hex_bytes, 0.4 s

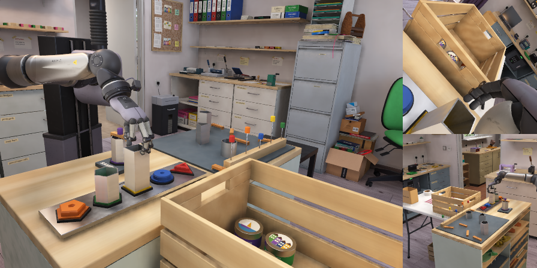R -138 216 610, 1 100 1, 74 0 -67, 50, tips 13 8 104, 20 71 105, 5 70 105, -8 34 55. Base. Camera 340, 1 28 96, 100 -5 0

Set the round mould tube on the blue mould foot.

B3B80F73680080165C4478037C980080084280080184D7FF8007FF80D800800800
